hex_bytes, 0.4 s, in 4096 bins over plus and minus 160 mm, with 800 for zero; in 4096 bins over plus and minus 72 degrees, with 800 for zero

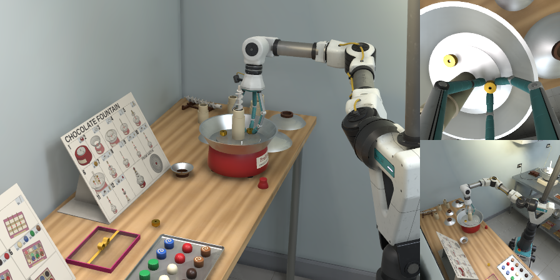R 142 953 2174, -5 99 -15, 97 8 22, 24, tips 0 -17 199, 16 9 199, -17 10 199. Base. Camera 1078, 0 42 91, 100 0 0

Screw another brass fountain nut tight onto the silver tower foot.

7FB7FB8008A185DC8EFA68008AC7C972A78A7AB8D57877A5800800800
